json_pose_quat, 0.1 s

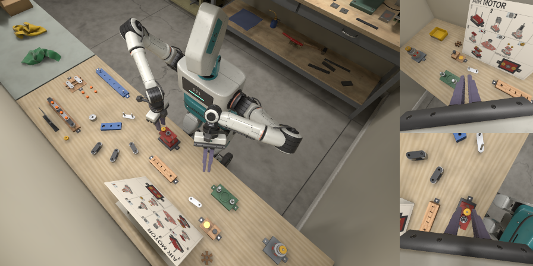R 359 -64 130, 1 0 -100, -97 -23 -1, 30. L 410 287 223, 47 33 -82, 57 -82 0, 9. Base. Camera 700 456 1151, -38 -29 -88, -65 76 3
{"right": {"position": [0.359, -0.064, 0.130], "rotation": [0.002, -0.783, 0.622, -0.006], "gripper": 0.030}, "left": {"position": [0.410, 0.287, 0.223], "rotation": [0.091, -0.910, -0.285, -0.287], "gripper": 0.009}, "base": [0.000, 0.000, 0.000]}

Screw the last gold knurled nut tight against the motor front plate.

{"right": {"position": [0.386, -0.097, 0.138], "rotation": [-0.003, -0.807, 0.590, -0.032], "gripper": 0.038}, "left": {"position": [0.411, 0.287, 0.223], "gripper": 0.010}}
